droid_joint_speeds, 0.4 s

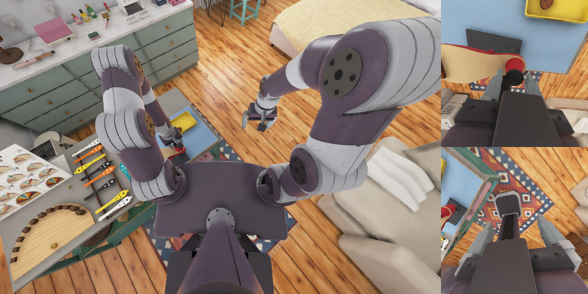R joints -10 2 15 130 0 33 10, 319 -145 1221, 0 0 -100, 0 -100 0, 94. L joints 15 35 32 119 0 -7 20, 308 257 1014, 1 0 -100, 58 -82 0, 49. Torso joints 929. Base. Camera -2 2 1778, 36 1 -93, 2 -100 0

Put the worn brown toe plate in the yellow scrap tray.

[-0.01, -0.01, 0.00, 0.01, 0.00, 0.00, 0.01, 0.00, 0.19, -0.27, -0.06, 0.21, -0.13, 0.10, -0.06, 0.16, 0.000, 0.000, 0.000, 0.000]
